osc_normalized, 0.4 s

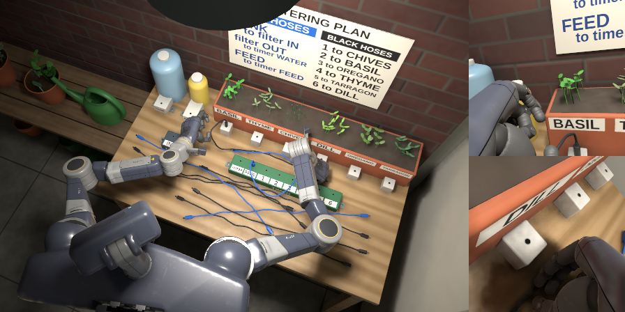R 524 -454 868, 0 21 -98, -1 -98 -21, 9, tips 15 34 124, 24 59 126, 6 58 124, -10 40 66, -21 39 60. L 599 -64 1016, 47 -48 -74, -88 -21 -42, 18, tips 17 -24 106, 17 -70 107, 6 -44 74, -10 -40 66, -22 -39 60. Base. Camera -129 -269 2372, 42 7 -91, 13 -99 -2

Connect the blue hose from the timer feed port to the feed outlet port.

[-0.064, -0.241, -0.001, 0.000, 0.000, 0.000, 0.79, 0.000, 0.000, 0.000, 0.000, 0.000, 0.000, 0.000, 0.006, 0.004, 0.000, 0.000, 0.000, 0.000, 0.000, 0.000, 0.000, 0.002, 0.002, 0.000, 0.000, 0.000, 0.62, 0.000, 0.000, 0.000, 0.000, 0.000, 0.000, 0.000, 0.000, 0.000, 0.000, 0.000, 0.000, 0.000, 0.000, 0.000, 0.000, 0.000, 0.000]
